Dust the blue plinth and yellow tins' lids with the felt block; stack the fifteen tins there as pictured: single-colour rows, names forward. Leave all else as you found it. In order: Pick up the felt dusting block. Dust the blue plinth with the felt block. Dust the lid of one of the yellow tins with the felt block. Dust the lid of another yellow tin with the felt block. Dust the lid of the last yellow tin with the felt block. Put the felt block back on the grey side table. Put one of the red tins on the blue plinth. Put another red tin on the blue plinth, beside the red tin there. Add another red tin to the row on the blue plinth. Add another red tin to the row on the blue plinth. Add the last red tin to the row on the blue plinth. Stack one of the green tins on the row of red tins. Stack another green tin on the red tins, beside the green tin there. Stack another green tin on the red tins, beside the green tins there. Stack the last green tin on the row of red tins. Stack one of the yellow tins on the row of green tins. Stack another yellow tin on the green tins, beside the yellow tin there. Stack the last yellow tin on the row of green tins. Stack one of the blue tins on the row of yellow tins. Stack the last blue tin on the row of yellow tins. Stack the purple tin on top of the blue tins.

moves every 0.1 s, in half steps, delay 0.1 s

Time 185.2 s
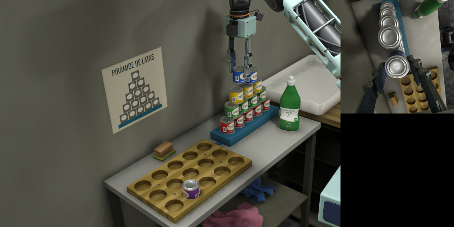C528 R547636582500600500569500427049e561552497

R504512502
R507524504501500499500
R504526504e489510503
R501522501
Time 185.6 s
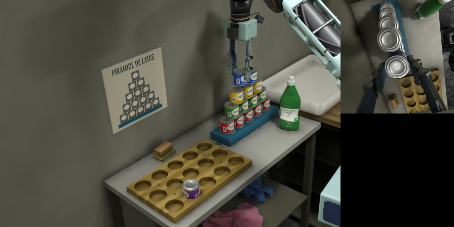C528 R548639583500600500569500427049e560552498

R500514500
R500508500
R500504500
hold
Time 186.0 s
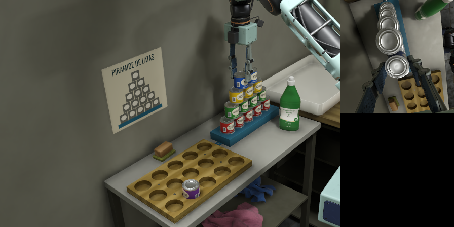C528 R548642583500600500569500427049e559554498

hold
R500502500500500500517
R500500500
hold
hold
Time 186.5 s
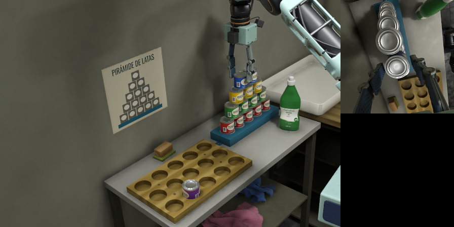C528 R548642583500600500569500427067e559554498

hold
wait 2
R500482500
R499468496500498500500
R488470478500492500500
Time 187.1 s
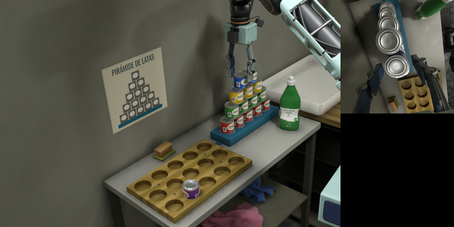C528 R548640583500600500569500427066e559553498

R476486457500484500500
R462508431499474499500
R452526411499468499500
R446538402500464500500
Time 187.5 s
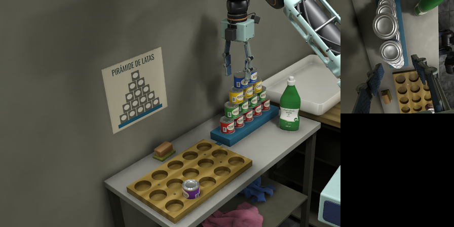C528 R543637574500600500577500436066e559547490

R445542398500462500500
R448542398499462499500
R445544398499462499500
R445544398500464500500
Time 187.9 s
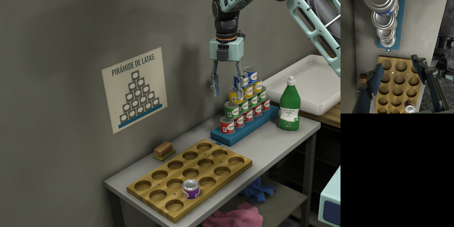C528 R532646552500600501592500460066e558540477

R443544397499462501500e491490453
R446542399497462500500
R445544398499462499500
R445544398500464500500
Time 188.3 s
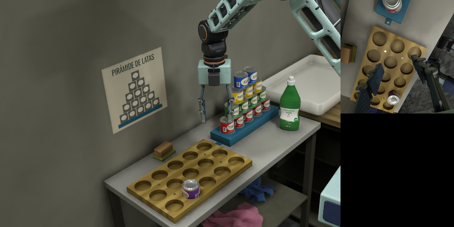C528 R520656530500600500599500488066e556538467

R445542398499464501500
R445544398499462501500
R445544398500462500500
R450542404500466500500
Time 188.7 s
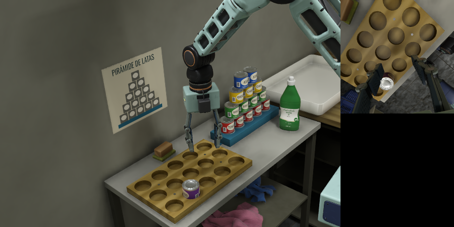C528 R508665508500600500599500516066e553538459

R454534417499470501500
R466526438497476500500
R478516463499486501500
R491508481499494501500
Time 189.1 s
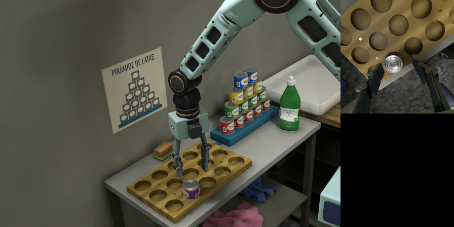C528 R498673490501600500592499538066e548541454

R497502494500498500500
hold
hold
R501518499499500501500
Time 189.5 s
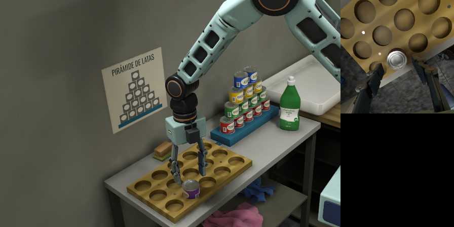C528 R497674488500600501591499541066e547542453

R501536499
R500542500
R500536500
R500526500
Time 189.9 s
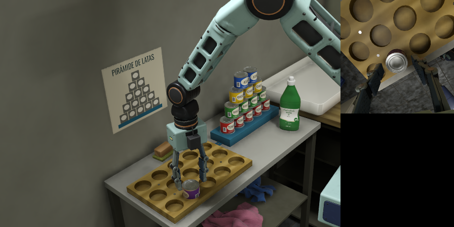C528 R497680488500600500591500541066e544544455

R500516500500500500474
R500508500
hold
hold
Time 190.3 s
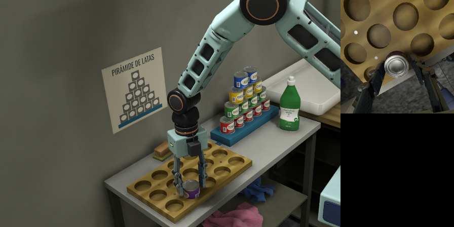C528 R497684488500600500591500541054e542547455

hold
R500480500
R501458501
R500430503
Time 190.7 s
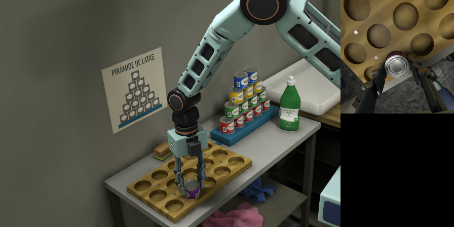C528 R497683488500600500591500541049e543546455

R504410507500502500500
R518402530500512500500
R532410557499522499500e545466501
R544424582499528499500
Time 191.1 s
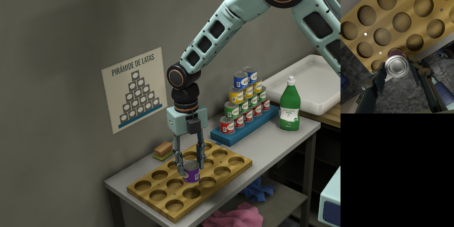C528 R499665490499600500593500537049e553537453

R553438593499532499500
R557444601500536500500
R555446602500536500500
R557448601501536499500
